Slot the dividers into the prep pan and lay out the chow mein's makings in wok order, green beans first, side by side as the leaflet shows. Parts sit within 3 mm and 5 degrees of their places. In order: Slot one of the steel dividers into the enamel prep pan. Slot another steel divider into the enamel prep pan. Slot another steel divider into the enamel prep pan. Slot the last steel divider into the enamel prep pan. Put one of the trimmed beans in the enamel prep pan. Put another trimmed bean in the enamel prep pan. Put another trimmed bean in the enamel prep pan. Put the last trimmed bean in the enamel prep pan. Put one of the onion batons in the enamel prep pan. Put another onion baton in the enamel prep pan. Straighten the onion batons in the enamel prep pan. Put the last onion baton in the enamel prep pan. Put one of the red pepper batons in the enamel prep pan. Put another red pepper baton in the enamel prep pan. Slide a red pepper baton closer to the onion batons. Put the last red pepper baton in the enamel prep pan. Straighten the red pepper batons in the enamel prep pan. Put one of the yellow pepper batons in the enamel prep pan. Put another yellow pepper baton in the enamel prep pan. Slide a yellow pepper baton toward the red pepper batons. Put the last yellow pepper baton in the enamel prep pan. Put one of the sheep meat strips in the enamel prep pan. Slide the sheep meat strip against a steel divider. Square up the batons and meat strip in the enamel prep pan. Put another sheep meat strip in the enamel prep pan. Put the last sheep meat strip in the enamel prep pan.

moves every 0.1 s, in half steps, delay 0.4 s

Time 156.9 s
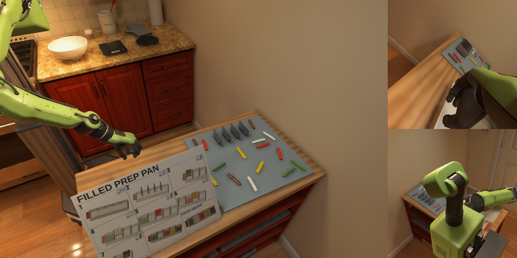C544 R433677397504598482590504542023t515528624i524566625m507566625r490541566e368573371

hold
hold
hold
B503500500
B509500500
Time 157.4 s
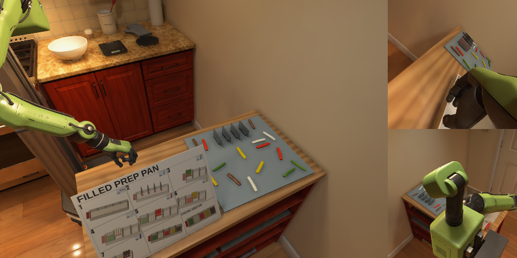C544 R430682394504598481591504541023t515528624i524565625m507566625r490541566e363578373

B518500501
B526500502
B533500503
B540500503
B547501503
B552501503
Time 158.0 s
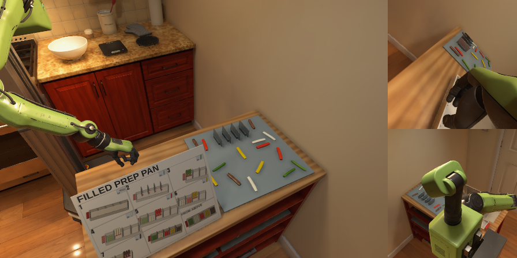C544 R433682396504598481591504540023t515528624i524565625m507566625r490541566e369578375

B557501500
B562500499
B566500499
B568500500
B569500499
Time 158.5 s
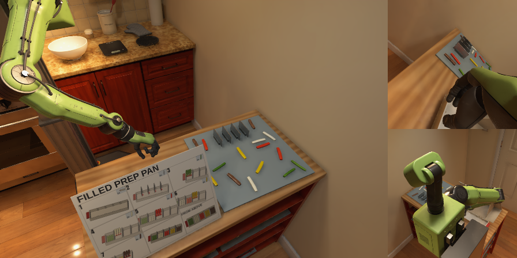C544 R456682407504598481591504541023t515528624i524565625m507566625r490541566e393578387

B570500499
B570500499
B569500499
B568500499
B564500499
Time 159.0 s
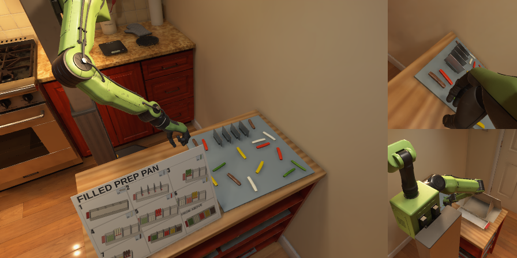C544 R490682423504598481591504540023t515528624i524565625m507566625r490541566e426578403

B560500499
B556500499
B550500499
B544500499
B538500500
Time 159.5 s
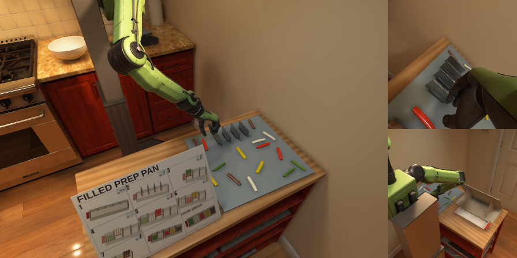C544 R520682438504598481591504540023t515528624i524565625m507566625r490541566e453577416

B531500500
B523500500
B515500500
B507500499
hold
